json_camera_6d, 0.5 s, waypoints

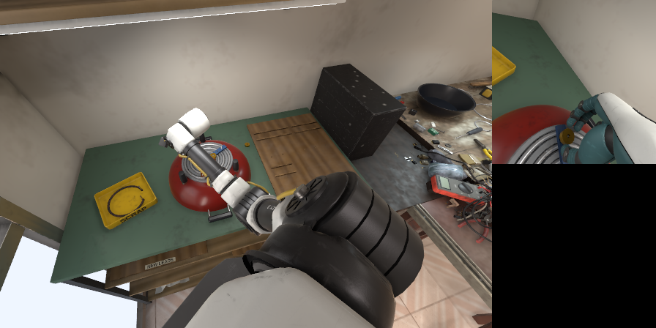R -230 -53 806, 1 62 78, -66 -58 48, 27, tips 15 25 124, 24 67 125, 7 68 125, -10 39 63, -21 39 58. Base. Head -51 51. Camera 732, 0 -63 -78
{"arm": {"position": [-0.230, -0.053, 0.806], "rotation": [-0.754, 0.521, -0.401, -0.657, -0.583, 0.477], "gripper": 0.027, "thumb": [0.015, 0.025, 0.124], "index": [0.024, 0.067, 0.125], "middle": [0.007, 0.068, 0.125], "ring": [-0.010, 0.039, 0.063], "little": [-0.021, 0.039, 0.058]}, "base": [0.000, 0.000, 0.000], "head": [-0.890, 0.888]}

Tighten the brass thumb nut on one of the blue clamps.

{"arm": {"position": [-0.231, -0.050, 0.810], "rotation": [0.193, 0.765, -0.614, -0.981, 0.152, -0.119], "gripper": 0.028, "thumb": [0.015, 0.026, 0.124], "index": [0.024, 0.068, 0.125], "middle": [0.007, 0.068, 0.125], "ring": [-0.010, 0.040, 0.066], "little": [-0.021, 0.039, 0.059]}, "base": [0.000, 0.000, 0.000], "head": [-0.890, 0.888]}
